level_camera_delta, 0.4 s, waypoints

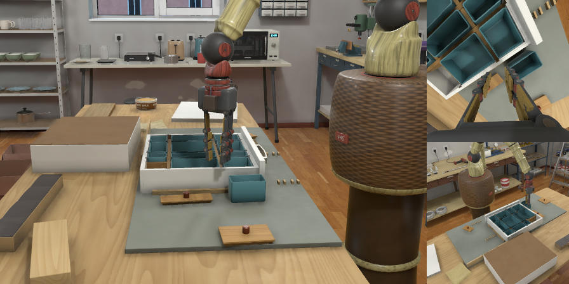R 11 382 1267, 0 100 0, 88 0 -47, 35. Base. Camera 509, 0 27 96, 100 0 0

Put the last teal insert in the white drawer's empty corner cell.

R539516480499520500500 B500500500
